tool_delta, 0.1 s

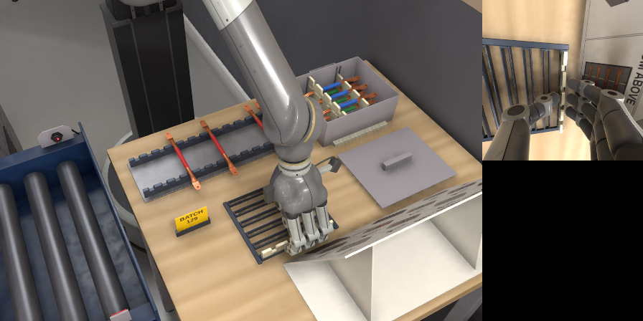R 109 844 540, 10 98 -19, 44 -21 -87, 11, tips 0 -18 175, 30 17 178, 0 17 178, -30 17 178. Base. Camera 1714, -1 75 66, 100 1 0

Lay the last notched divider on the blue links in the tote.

R500499502500500500497t500502501i500496500m500496500r500496500 B500500500
